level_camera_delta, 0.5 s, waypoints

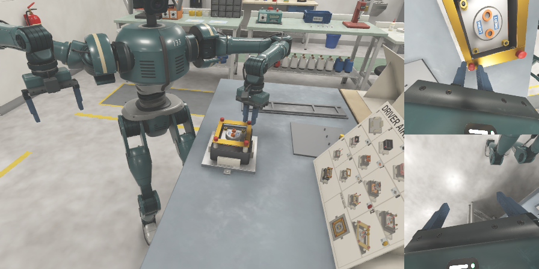R -424 369 671, 0 100 0, 79 0 62, 110. L 183 493 836, 0 100 -1, -74 1 67, 24. Base. Camera 604, 0 56 83, 100 -1 0

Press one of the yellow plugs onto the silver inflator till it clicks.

R500500500 L511473510500494500500 B500500500
